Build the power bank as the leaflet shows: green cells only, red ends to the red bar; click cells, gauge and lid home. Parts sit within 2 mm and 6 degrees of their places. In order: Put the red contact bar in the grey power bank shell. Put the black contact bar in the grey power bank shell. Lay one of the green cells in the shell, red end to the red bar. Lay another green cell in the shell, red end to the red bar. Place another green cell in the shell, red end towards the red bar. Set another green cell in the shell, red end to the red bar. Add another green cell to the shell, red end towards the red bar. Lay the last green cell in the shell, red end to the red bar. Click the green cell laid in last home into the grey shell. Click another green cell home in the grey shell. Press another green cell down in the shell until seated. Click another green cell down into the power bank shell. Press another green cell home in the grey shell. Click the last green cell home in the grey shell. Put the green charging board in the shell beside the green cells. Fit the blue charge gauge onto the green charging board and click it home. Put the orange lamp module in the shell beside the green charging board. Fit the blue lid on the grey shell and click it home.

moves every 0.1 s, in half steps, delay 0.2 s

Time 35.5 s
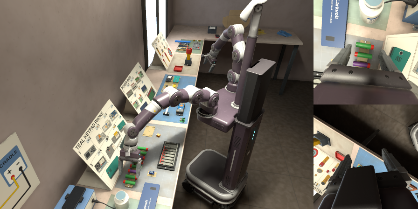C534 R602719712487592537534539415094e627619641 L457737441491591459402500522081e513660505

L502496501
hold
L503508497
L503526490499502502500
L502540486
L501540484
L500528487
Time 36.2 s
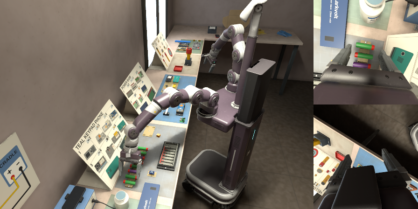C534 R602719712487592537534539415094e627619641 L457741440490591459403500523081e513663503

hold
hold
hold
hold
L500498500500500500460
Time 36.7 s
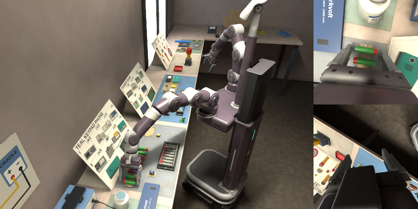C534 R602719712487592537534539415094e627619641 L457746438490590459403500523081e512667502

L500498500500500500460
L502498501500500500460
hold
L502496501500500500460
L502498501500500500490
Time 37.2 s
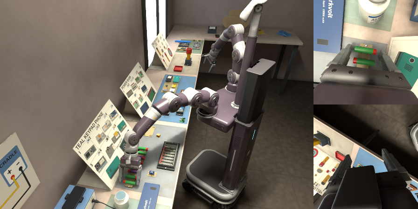C534 R602719712487592537534539415094e627619641 L457746438490591459403500523064e512667502

L505484504500500500490
L510460507500500500490
L532444518504500501500
L563448538510500501500
L588460554517500499500
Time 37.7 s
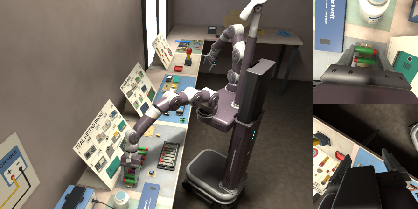C534 R602718712487592537534539415094e627619641 L458741439490591459403500523064e515660503

L598474562521500498500
L606488564525500495500
L605500566528500492500
L603510567533500489500
L601516567533500487500
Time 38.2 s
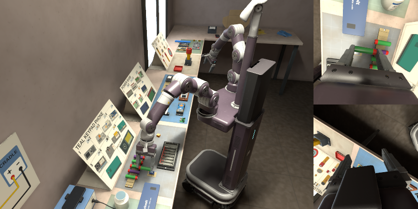C534 R603719712487592537534539415094e627619641 L482734453491596474403497523064e530638508

L587518558530500490500
L566514543523500493500
L542510528516500495500
L519504512
hold
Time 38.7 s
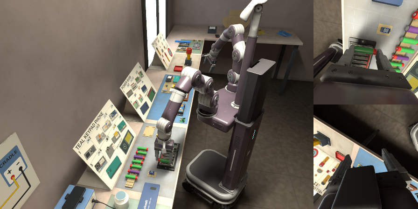C534 R603718712487592537534539415094e627619641 L503738466498600496403499523064e537634508

hold
hold
L499504502502500507500
L497512503503498511500
L499512502
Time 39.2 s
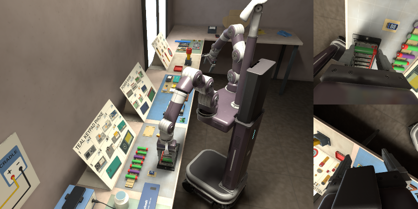C534 R602718712487592537534539415094e627619641 L505739468499600500403499523064e538634507

L502508501
L504504499
L506502500
L504504499499500497500
L500506500499500496500
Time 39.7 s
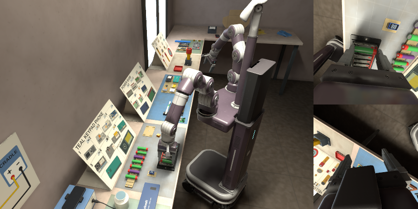C534 R602718712487592537534539415094e627619641 L505742468495600501403495522064e538635506

L499510502498500493500
L499510502498500493500
L499506502499500496500
hold
hold
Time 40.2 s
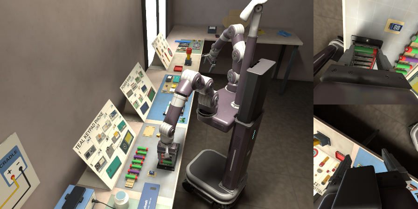C534 R602718712487592537534539415094e627619641 L505744468500600500402500522064e536637505

hold
hold
L502498501500500500510
L502498501500500500507
hold
hold
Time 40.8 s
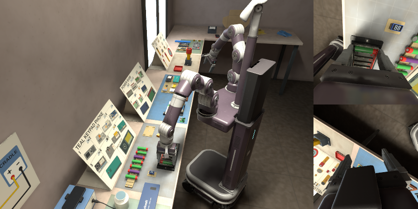C534 R602718712487592537534539415094e627619641 L505744468500600500402500522072e536637505

L496486499498500499500
L485466495496500501500
L460456486487500502500
L429464472478502504500
L403478462472502504511
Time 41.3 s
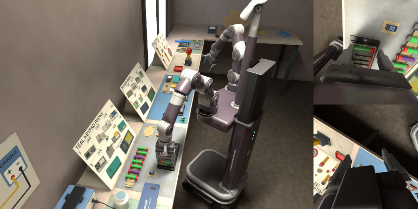C534 R603718712487592537534539415094e627619641 L501739466499600496402500522071e535635508

L392490456469500505500
L390498457469500507500
L388504457470500510500
L398516458472502510500
L413530456476502509500
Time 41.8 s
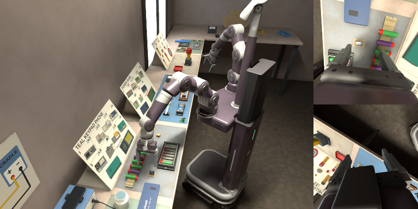C534 R602718712487592537534539415094e627619641 L476736457496596472403502522082e525642509

L438538462484500505500
L467542471491500503500
L491532482
L500514492
L503502499
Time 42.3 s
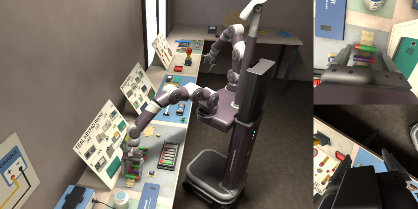C534 R602718712487592537534539415094e627619641 L459746447491591459403501522082e513660507

hold
hold
L502498501500500500460
L502498501500500500460
L502498501500500500460
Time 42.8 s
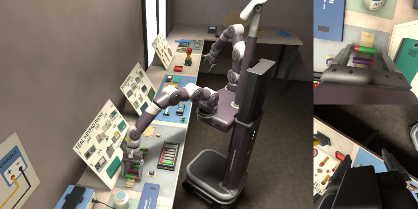C534 R602719712487592537534539415094e627619641 L459746447491591459403500523064e513660506

L502498501500500500490
L504484501501496503490
L509460505503490505490
L520448510506468514500
L538456520513438527500
L550470528517416534500
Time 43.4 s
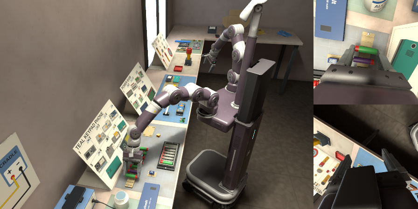C534 R602718712487592537534539415094e627619641 L460741447490591459401497517064e515655507

L554478529518408535500
L554484529519406533500
L556486530520406531500
L556488530520406529500
L556490530521404527500
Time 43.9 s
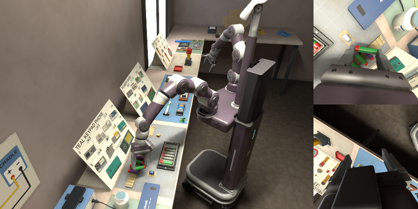C534 R602718712487592537534539415094e627619641 L472735454490594466424471442064e524642511

L553496531520404525500
L553500531521402521500
L555504532522404517500
L555506532523404513500
L555510532522402511500
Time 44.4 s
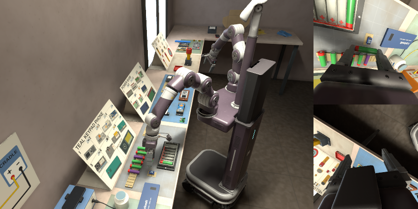C534 R602719712487592537534539415094e627619641 L486734462493597477504477403064e532636512

L553512531522402509500
L552512529520406504500
L551510531518408501500
L546508527517418499500
L533506521513436500500
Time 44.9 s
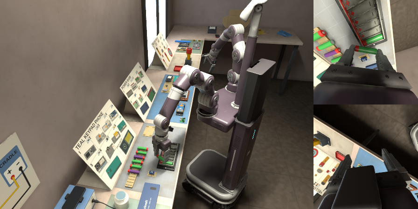C534 R602718712487592537534539415094e627619641 L500737470498600492580496441064e537633512

L521504513507460498500
L510502507503484499500
hold
L500498500
hold
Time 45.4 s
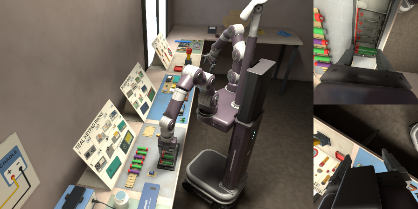C534 R602718712487592537534539415094e627619641 L507739474501600500597499478064e539633511

L500500500501500504500
L496506499503500511500
L496508499503500511500
L498508499
L502504501
L506502500
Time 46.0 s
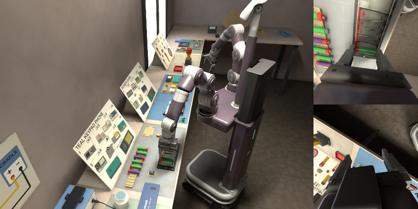C534 R603718712487592537534539415094e627619641 L506741473495600502597506478064e540634510

L506502500
L504506501499500496500
L501510503498500493500
L499512502496500492500
L498508499498500493500
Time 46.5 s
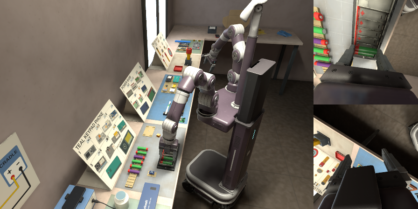C534 R603718712487592537534539415094e627619641 L507742473497600501597504478064e539635509

L500504500
hold
hold
hold
L501498503500500500510
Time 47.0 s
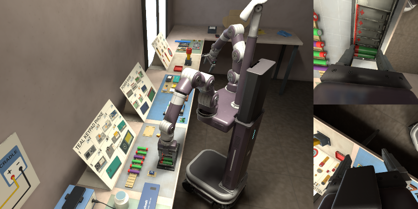C534 R602718712487592537534539415094e627619641 L506744473500600500597500478064e537636509

L500498500500500500507
L500498500
hold
L497486501497500501500
L490466499496502501500
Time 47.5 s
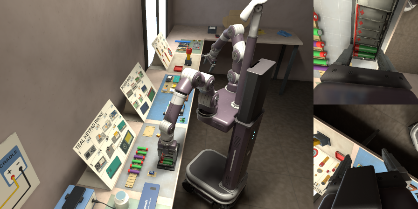C534 R602718712487592537534539415094e627619641 L506744473500600500597500478071e537636509

L466458496489502501500
L432464489480502502500
L407476484474502504511
L397488483469502505500
L392498483468502509500
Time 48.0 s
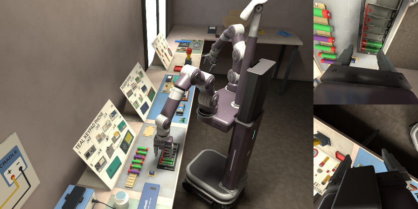C534 R603719712487592537534539415094e627619641 L498737472499600492597499477071e535634513

L390506483467502511500
L402516480470502510500
L421530478476502509500
L444540477485502508500
L473540479492502506500
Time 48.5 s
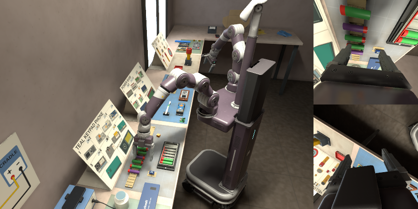C534 R602719712487592537534539415094e627619641 L469738467492593464597498475082e519645517

L492528485
L500514492
hold
hold
hold
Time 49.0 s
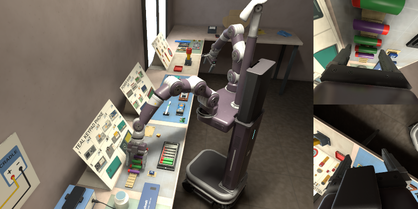C534 R602719712487592537534539415094e627619641 L463746463489591459597500474082e515651515

L503498503500496500500
L503496505498492499460
L503496505498492499460
L503498503500496500460
L502498501500500500490
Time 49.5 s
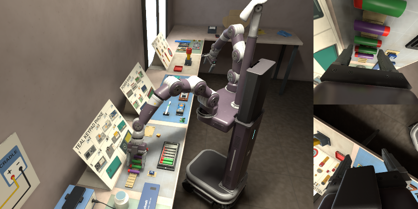C534 R602719712487592537534539415094e627619641 L463746463491590458598500479064e515651516

L504494501500500500490
L511472505503500499490
L524448510507500498500
L559442520516500496500
L595452531525500493500
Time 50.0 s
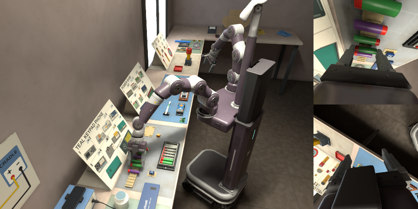C534 R602718712487592537534539415094e627619641 L465741464492591460598500479064e518647517

L616472538532502491500
L623490542535502490500
L621508542535500490500
L613516539534500492500
L592518533528500496500
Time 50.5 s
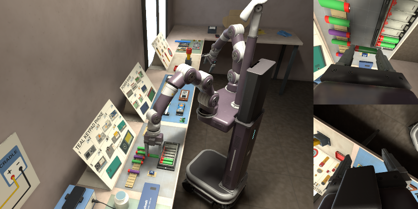C534 R603719712487592537534539415094e627619641 L493735474498599485597499477064e534633516

L566514525520500498500
L533508514
L513502506
L502498501503500499500
hold
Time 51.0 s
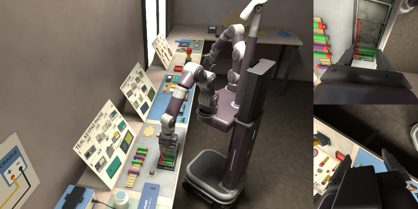C534 R603718712487592537534539415094e627619641 L508739479500600499597500477064e540631514

L502498501500500500500
hold
hold
hold
L497506501502500507500
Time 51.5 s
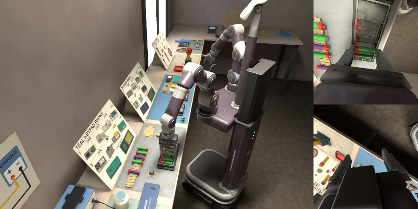C534 R602719712487592537534539415094e627619641 L508739479500600500597500477064e540631514

L496512499502500513500
L498510499
L500506500501500504500
L504504501
L506502500
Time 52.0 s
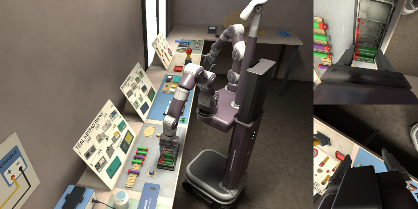C534 R603718712487592537534539415094e627619641 L507741479494600501597506477064e541632513

L506504500499500497500
L502508501498500493500
L500512500499500491500
L498512499498500493500
hold
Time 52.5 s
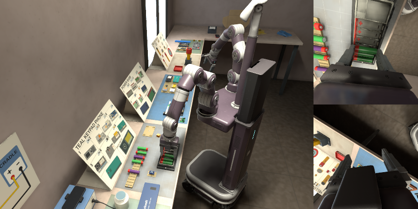C534 R603719712487592537534539415094e627619641 L508743479497600501597503477064e540633512

hold
hold
hold
L501498503501500498510
L501498503501500498507
L500496500
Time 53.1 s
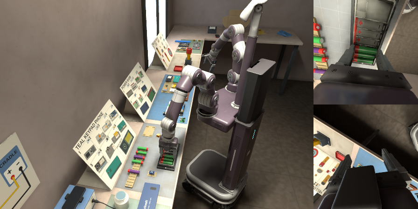C534 R603719712487592537534539415094e627619641 L508744478500600500597500477069e538634512

L494478500497500501500
L482460499494500500500
L451460497483500501500
L420470494474498502511
L400482492470498503500
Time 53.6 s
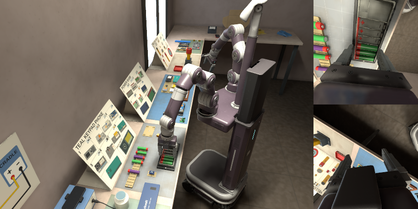C534 R603718712487592537534539415094e627619641 L505739478500600496597499477071e537632516

L392492490469500505500
L394502490468500509500
L398510491469500511500
L412524487474500511500
L431538481481502509500
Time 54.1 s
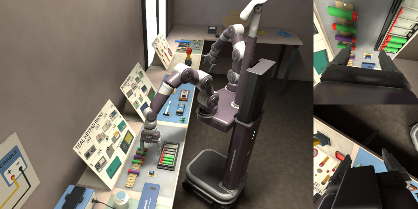C534 R602719712487592537534539415094e627619641 L477737476496595469598498479082e524638522

L460542479488502505500
Re500502500 L484538483e477528487
L499522489
L504506495499500502500
hold
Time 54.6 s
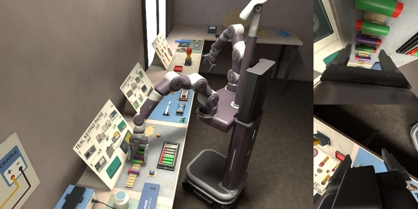C534 R602719712487592537534539415094e627619641 L464746472492591459598499478082e515648520

hold
L503498503
L503496505500500500460
L503496503500500500460
L504498501500500500460
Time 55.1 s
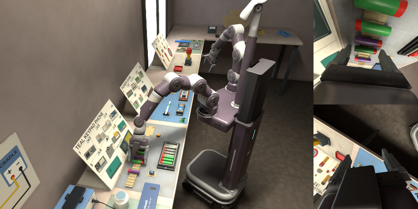C534 R602719712487592537534539415094e627619641 L465746472491590458598500479082e515647520

L502500501500500500490
L502494501500500500490
L506474502501506498490
L511452504500518492500
L527450508503546478500
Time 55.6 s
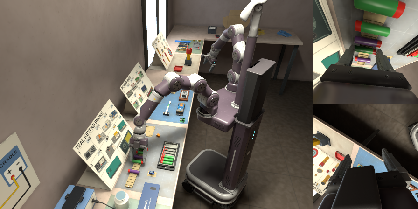C534 R602719712487592537534539415094e627619641 L465744472491591458597499477064e516646520

L543462511507574464500
L550474513508588461500
L550482513508592461500
L550486513507596463500
L552488514509596465500
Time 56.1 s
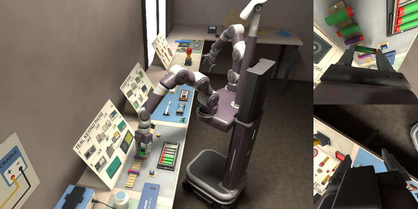C534 R602719712487592537534539415094e627619641 L475735475493594467561478424064e524636521

L552490514509594469500
L550494513511596470500
L548496513512596474500
L550500515512598476500
L552506514510598480500
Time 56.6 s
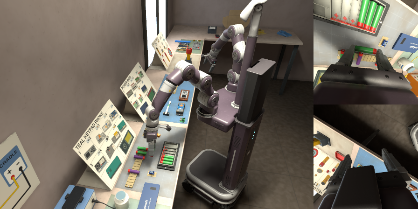C534 R602719712487592537534539415094e627619641 L488734478497598480473480406064e531631520

L550510513512598483500
L548510513513598485500
L548510513512598487500
L548512515513600491500
L544510514513592493500
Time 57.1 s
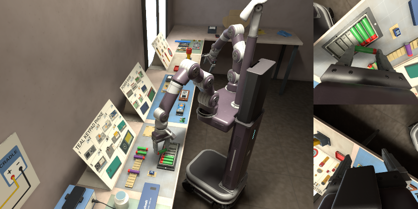C534 R602719712487592537534539415094e627619641 L501736482499600492407497464064e537628518

L537508509511576497500
L529506509509556499500
L515502505504530499500
hold
hold
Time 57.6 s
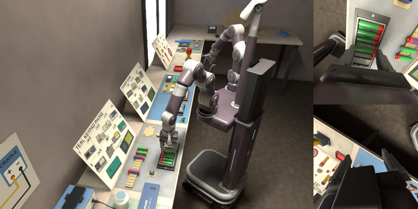C534 R603718712487592537534539415094e627619641 L509739484500600500402500522064e540628516

hold
L497506503500500508500
L495512503502500513500
L497510501501500511500
L500506500
